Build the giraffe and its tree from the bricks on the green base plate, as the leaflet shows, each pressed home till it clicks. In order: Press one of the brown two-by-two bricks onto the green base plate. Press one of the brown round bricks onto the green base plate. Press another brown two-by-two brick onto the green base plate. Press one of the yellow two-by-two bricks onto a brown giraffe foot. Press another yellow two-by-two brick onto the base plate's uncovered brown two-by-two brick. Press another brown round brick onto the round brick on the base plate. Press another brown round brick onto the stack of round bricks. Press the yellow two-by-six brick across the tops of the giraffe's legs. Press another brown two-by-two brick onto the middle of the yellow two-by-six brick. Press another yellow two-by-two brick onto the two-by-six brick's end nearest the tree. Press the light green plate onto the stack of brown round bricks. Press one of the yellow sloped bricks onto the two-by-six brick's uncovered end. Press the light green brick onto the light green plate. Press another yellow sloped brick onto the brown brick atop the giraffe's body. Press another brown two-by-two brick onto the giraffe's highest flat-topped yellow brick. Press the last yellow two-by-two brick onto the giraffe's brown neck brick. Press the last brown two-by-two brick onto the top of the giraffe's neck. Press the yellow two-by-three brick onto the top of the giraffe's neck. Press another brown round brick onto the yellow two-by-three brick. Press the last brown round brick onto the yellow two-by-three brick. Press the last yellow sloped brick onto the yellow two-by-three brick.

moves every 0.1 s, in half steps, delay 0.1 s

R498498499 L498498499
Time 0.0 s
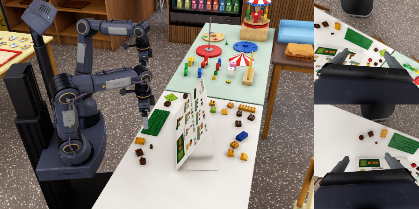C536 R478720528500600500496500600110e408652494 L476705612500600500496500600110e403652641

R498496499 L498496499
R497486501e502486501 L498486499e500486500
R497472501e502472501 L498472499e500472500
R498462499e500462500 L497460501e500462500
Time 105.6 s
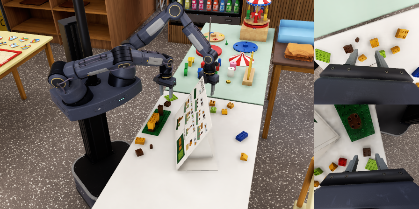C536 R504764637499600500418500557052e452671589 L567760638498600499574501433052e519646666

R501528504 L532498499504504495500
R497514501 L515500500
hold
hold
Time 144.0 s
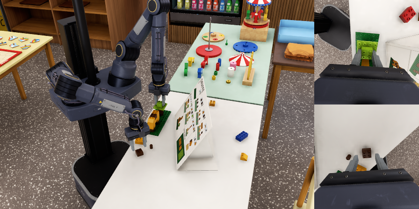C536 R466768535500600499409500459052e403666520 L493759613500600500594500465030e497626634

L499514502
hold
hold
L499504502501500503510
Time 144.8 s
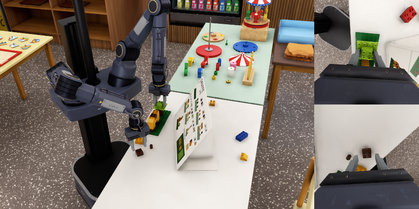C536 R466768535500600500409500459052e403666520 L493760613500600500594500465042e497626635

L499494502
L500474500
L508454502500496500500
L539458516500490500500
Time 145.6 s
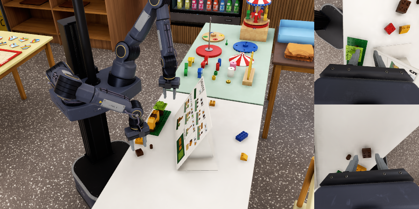C536 R466768535500600500409500459052e403666520 L513755620499600500598501480042e500625651

L597538531501480498500
L597538524501480498500
L597536518499480497500
L586532513501482498500
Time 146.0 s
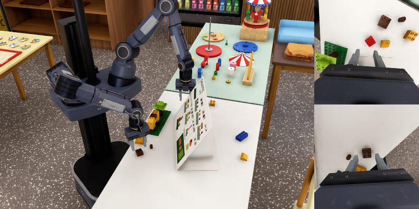C536 R466768535500600499409500459052e403666520 L535763625500600500600500495042e512635653

L573526506501486498500
L554520500500490500500
L534512500500492500500
L515504500
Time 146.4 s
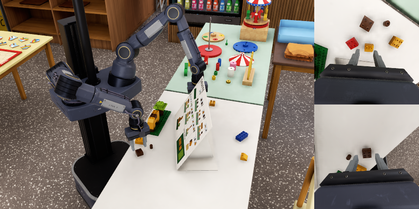C536 R466768535500600499409499459052e403666520 L548768626499600500600501504042e518643653

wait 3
L498498499
hold
hold
L497526501
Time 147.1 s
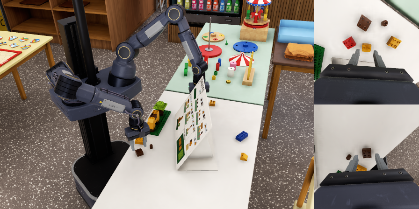C536 R466768535500600499409499459052e403666520 L549769626499600500600501504042e518643653

L498550499501502498481
L498542499
L498520499498500499500
L497506501
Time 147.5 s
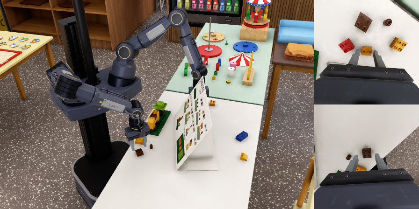C536 R466769535500600500409499459052e403666520 L549777625500600500600500503035e522649650

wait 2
L497502501500500500490
hold
L496490501
L496468501
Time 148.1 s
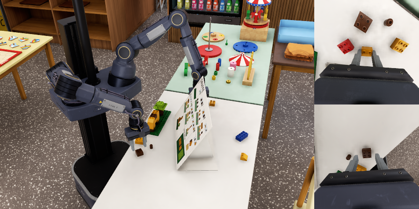C536 R466768535500600499409499459052e403666520 L549777626500600500600500504030e522648650

L485440502
L466420502
L440426498
L416450488
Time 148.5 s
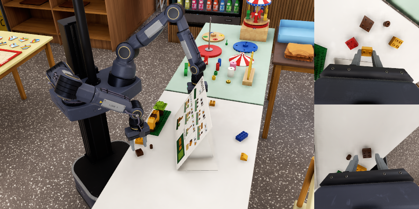C536 R466768535500600499409499459052e403666520 L544764626500600500600500504030e512636654

L405472474
L408478458
L410478446500504500500
L414480439500514500500
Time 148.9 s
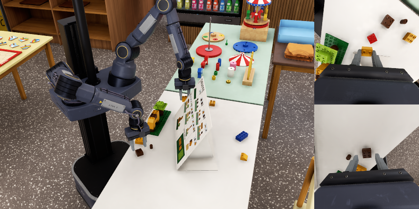C536 R466768535500600500409499459052e403666520 L524757619500600500600500503030e503628648

L417480438502520501500
L415480436500524500500
L418480434499524502500
L419480432499524502500
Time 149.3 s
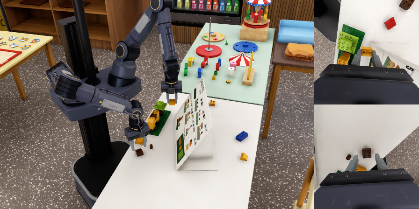C536 R466768535500600499409499459052e403666520 L506753605501600500599499488030e497625640

L419482437499524502500
L422484440500522500500
L433494447500520500500
L449512461500516500500
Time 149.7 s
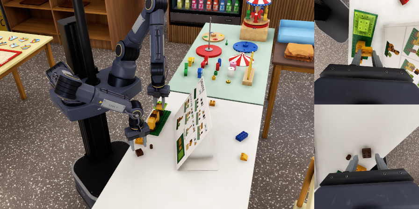C536 R466768535500600499409499459052e403666520 L489749591500600501596500471030e492624630

L473524479499510502500
L490524491
L498516499498500499500
L499508502
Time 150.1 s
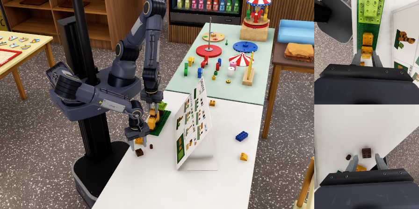C536 R466768535500600500409500459052e403666520 L484754586500600500594500465030e492627623

hold
hold
hold
hold
L497498501
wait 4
L500500500
L498504499
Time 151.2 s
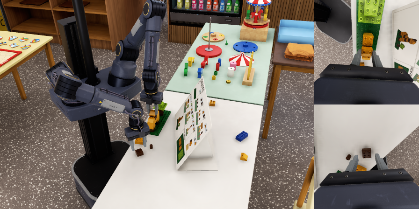C536 R466768535500600500409500459052e403666520 L484755586500600500594500465030e492627623

L497508501
L499512502
L499518502
L499520502
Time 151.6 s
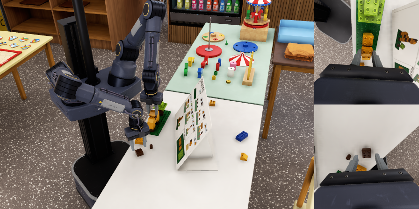C536 R466768535500600499409500459052e403666520 L484755586500600500594500465031e492627621

hold
hold
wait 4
L499504502
L499498502
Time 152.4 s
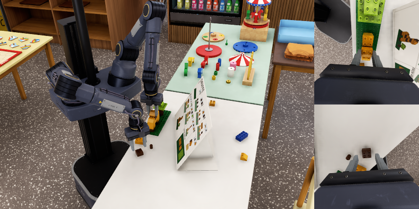C536 R466769535500600500409500459052e403666520 L483756586500600500594500465031e492628621

L499494502
L499492504
hold
hold
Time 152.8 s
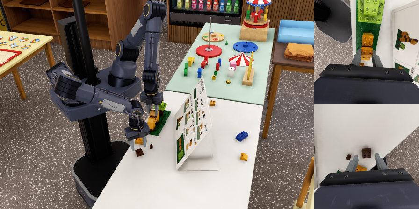C536 R466768535500600500409500459052e403666520 L484755586500600500594500465031e492627622

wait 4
L498500499
L498502499
L499502502
hold
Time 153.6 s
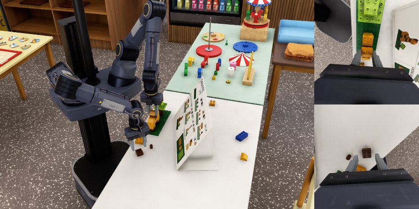C536 R466768535500600500409500459052e403666520 L484756586500600500594500465031e492628622

L499500502
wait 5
L497502501
L497506501
L499510502
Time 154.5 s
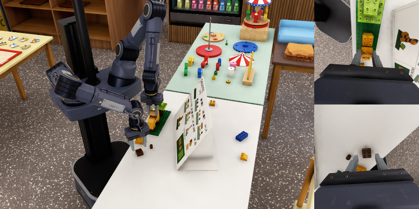C536 R466768535500600500409500459052e403666520 L484756586500600500594500465031e492628621

L499514502
L499514502
hold
hold
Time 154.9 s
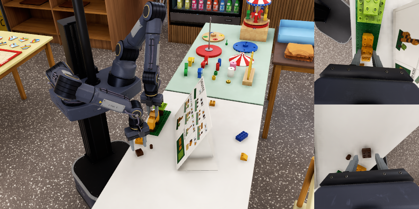C536 R466768535500600500409500459052e403666520 L484757586500600500594500465031e492628620

L499510502
L499512502
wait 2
R497528501
R497552501500500500471 L499512502500500500510
R499542502 L499506502500500500507
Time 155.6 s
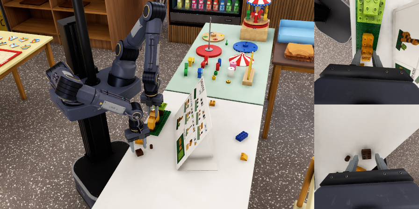C536 R466774535500600500409499458052e404670520 L484757586500600500594500465031e492629620

R499520502 L499500502
R499506502 L499498502
hold
hold
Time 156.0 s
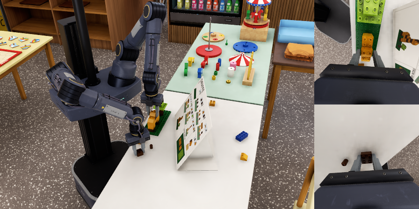C536 R466777535500600500409499459031e405672520 L484757586500600500594500465038e492628620

R497498501500500500490 L497498501500500500504
R497498501500500500490
L499494502
L499474502
L504456508500500500510
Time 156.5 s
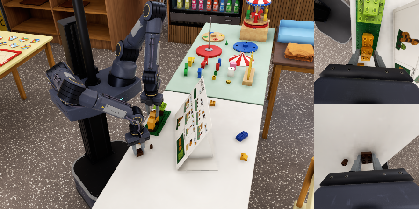C536 R466777535500600500409499459031e405671520 L484755586500600500594500465042e492627622

L528452530
R499496502500502500500 L553464557500498500500
R501476504500504500500 L569488572
R502450507500510500500e487474502 L572510577500498500500
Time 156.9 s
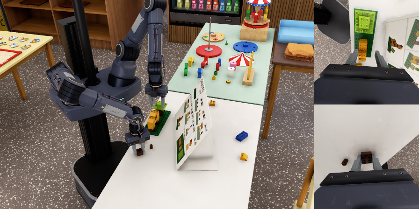C536 R466775536500600500408500460031e405670520 L494748596500600500594500466052e494623638

R506426521500518500500e487460508 L573522580
R511412539500528500500 L575524580500498500500
R521418561500530500500 L574522578
R526436577500530500500 L575522576501498498500
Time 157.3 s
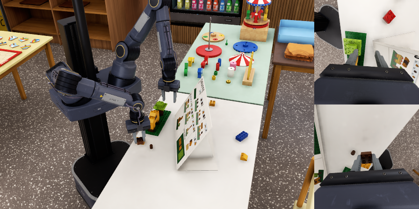C536 R469758544500600500403500478031e404659524 L511753614499600500594500467052e499625649

R529452589500532500500 L578524573501498498500
R531466596500532500500 L580524567
R534476599500530500500 L587522557500498500500
R533480601502530501500 L591522550
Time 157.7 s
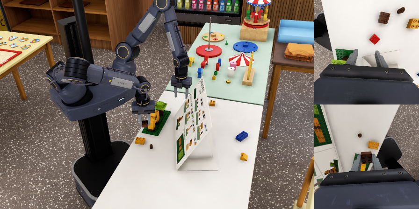C536 R476750565500600499400500502031e415652535 L529759628499600500595500469052e506630657

R533482601502532501500e555496551 L595524538501498498500
R533484601500532500500e554498555 L600524529
R532488598500530500500 L604524516
R529494589501528498500 L603522507501498498500
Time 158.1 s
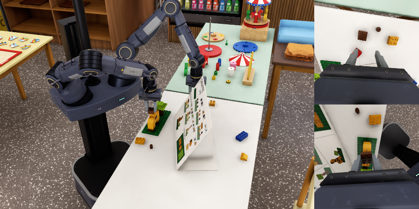C536 R484747586499600500403499525031e427651547 L552764635500600500595500469052e516640661

R519518560501520498500 L592518502
R506538527500510500500 L573514496
R501538509 L554510496
R497528503 L534506498
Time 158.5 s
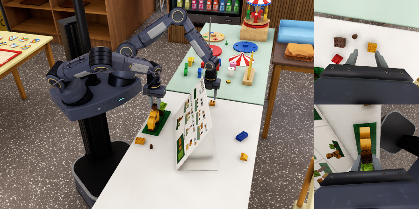C536 R487753595499600500406499535031e434654554 L569768635500600500595500470052e523651660

R497514501501500498500 L515500498500498500500
L503498499
hold
hold
hold
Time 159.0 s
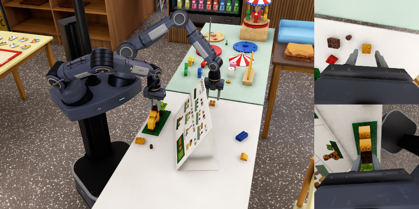C536 R487755595500600500406500535031e434655554 L571769635500600500596500471052e524652660

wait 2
R495500496
R494500494
R495502494
R497502497
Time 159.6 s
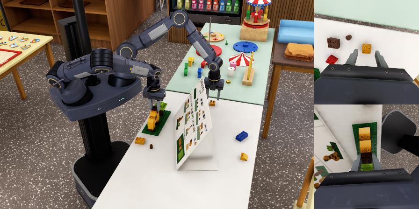C536 R487755594500600500406500535031e434655553 L571769635500600500596500471052e524652660

R498504499
R498508499
R498510499
R497514501
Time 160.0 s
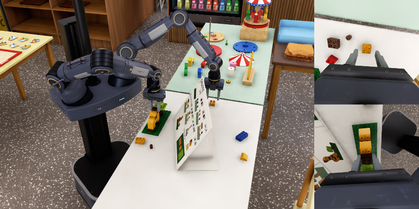C536 R487756594500600500406500535031e434656553 L571768635500600500596500471052e524652660

hold
hold
L498526499
R498508499500500500510 L498550499500500500471
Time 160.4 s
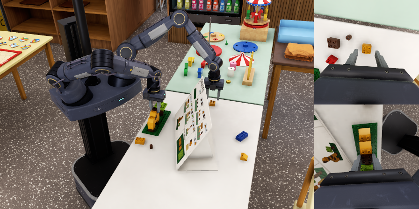C536 R487757594500600500406500535031e434656553 L571771634500600500596500471052e525654659

R498504499500500500507 L498542499
R497500501 L497520501
R496498501 L497506501
hold
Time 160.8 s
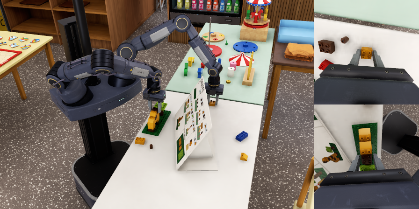C536 R487757594500600500406500535038e434656553 L571777634500600500596501471031e527658658

hold
R500498500500500500504 L498498499500500500490
L498498499500500500490
R497494501 L496494501
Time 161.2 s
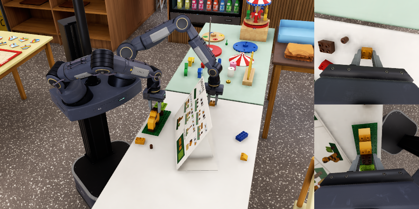C536 R487757594500600500406500535038e434656553 L571777634499600500596501471031e527658658

R496476501 L488478498
R496460492500504500514 L474462496499502497500
R499462458500516500500e474486475 L442456490
R502472421500528500500e466492460 L415460484500502500500
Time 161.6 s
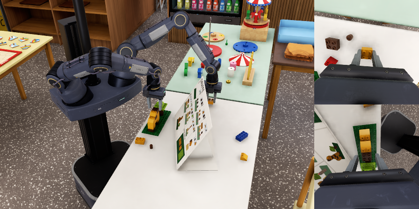C536 R487750590500600500408500539052e431653551 L565771633501600500595499470030e523650659

R503484398500534500500e466498456 L400462479
R503494398500534500500 L399466481
R502498400500534500500 L401468481499502502500
R502498400500534500500 L402468478
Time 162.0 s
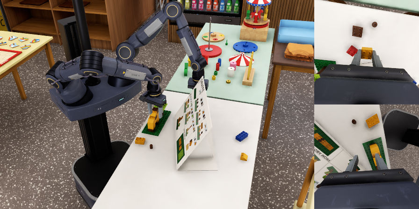C536 R488748568499600500422499562052e424653542 L543764629500600500595499469030e513637656

R503500396498534499500 L400468471502502501500
R501500398498534499500 L402468465502502501500e459462483
R501498396500534500500 L404466457
R503498396500534500500 L408466452499502502500
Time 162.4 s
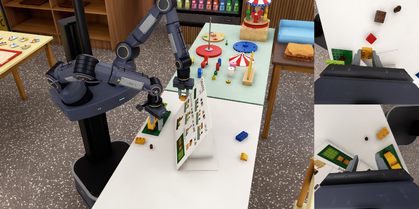C536 R489748545499600500440499580052e419655536 L522757621500600500595500468030e504628652

R503498398498534499500 L414466448
R502498400498534499500 L417468444500502500500
R503498396500536500500e496534480 L415468438
R503500398501534498500e500540479 L420468435500502500500
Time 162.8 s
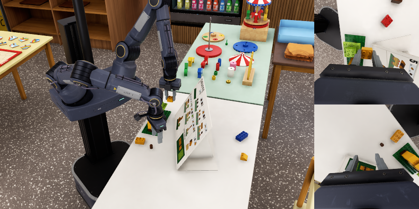C536 R490748522499600501464499593052e418661532 L504750609501600500594500466030e496623647

R502500413498528499500e504536487 L426470437499502502500
R501498429498524499500 L428476442499502502500
R500498452498518499500 L443496455
R499498468498512499500 L460514466
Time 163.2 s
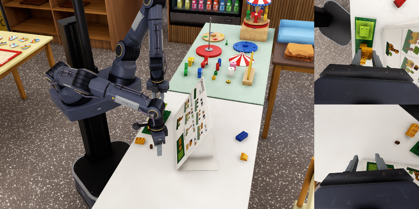C536 R490748506500600500482499598052e419667530 L489745596500600501594500465030e492621639

R498498485 L480522483
L493522496
R499498502 L497512501
hold
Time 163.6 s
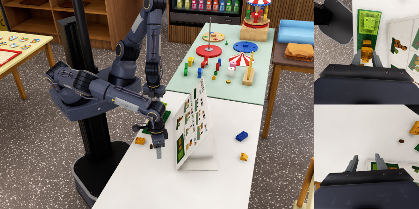C536 R490748504500600500484500599052e419668529 L487750594500600500594500465030e492623633

hold
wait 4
L499502502
L499504502
L500506500
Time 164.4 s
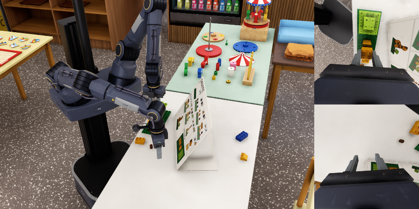C536 R490748504500600500484500599052e419668530 L487750594500600500594500465030e492624632

L498506499
L497510501
L497514501
L497512501500502500500
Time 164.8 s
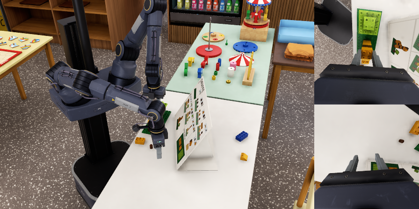C536 R490748504500600500484500599052e419668530 L487752594500600500594500465031e493624631

hold
hold
L497502501500502500510
L497498501500502500511
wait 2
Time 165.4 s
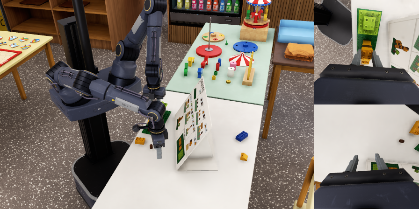C536 R491748504500600500484500599052e419668530 L487752594500600500594500465040e493624631

hold
L497494501
L499474502
L505456506500500500510
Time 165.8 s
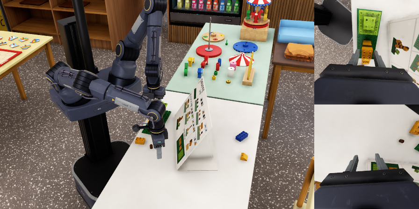C536 R490748504500600500484500599052e419668529 L487750594500600500593500464041e492623633

L529458528
L555476551
L571502567500502500500
L575526570
